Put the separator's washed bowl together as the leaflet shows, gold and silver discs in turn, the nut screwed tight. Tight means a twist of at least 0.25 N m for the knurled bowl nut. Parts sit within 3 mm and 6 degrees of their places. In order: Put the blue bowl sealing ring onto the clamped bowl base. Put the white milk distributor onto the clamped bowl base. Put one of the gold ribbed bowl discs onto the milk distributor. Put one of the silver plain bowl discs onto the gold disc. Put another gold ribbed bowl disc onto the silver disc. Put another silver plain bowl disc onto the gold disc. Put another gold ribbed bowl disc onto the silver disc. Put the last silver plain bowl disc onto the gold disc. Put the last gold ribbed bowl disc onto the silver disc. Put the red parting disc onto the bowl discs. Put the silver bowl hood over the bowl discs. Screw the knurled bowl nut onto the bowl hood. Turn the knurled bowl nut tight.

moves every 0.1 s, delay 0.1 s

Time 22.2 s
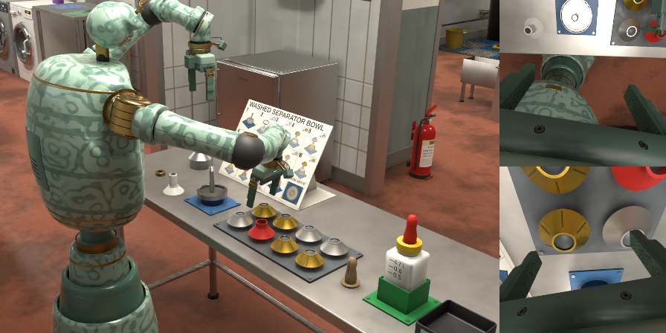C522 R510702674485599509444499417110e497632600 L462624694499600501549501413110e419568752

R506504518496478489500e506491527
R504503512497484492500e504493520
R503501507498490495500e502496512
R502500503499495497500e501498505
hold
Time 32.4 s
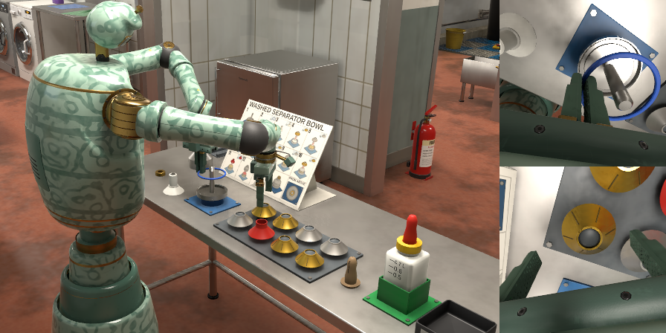C522 R512704682500600500474500403110e500628614 L458697713499600500585501448005e428609770

L499521500
L499513500500500499511
L500506500
hold
hold
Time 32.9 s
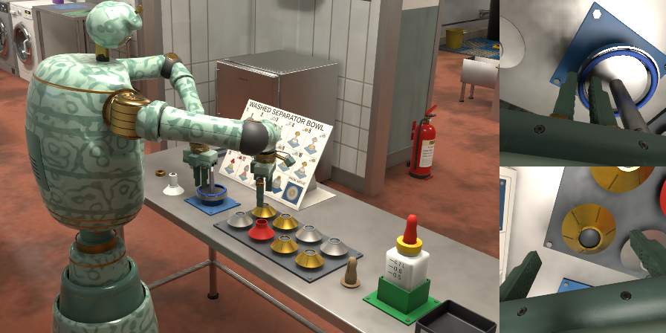C522 R512704682500600500474500403110e500628614 L458708714500600500585500448016e430617769

hold
hold
L499491500
L496483502
L484481511
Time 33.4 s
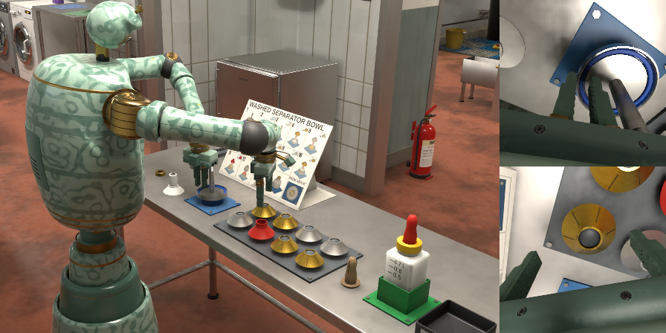C522 R512704682500600500474500403110e500628614 L458707714500600500585500448016e429616770

L472484520500500500540
L465489526
L463494527
L464497525
L469499522
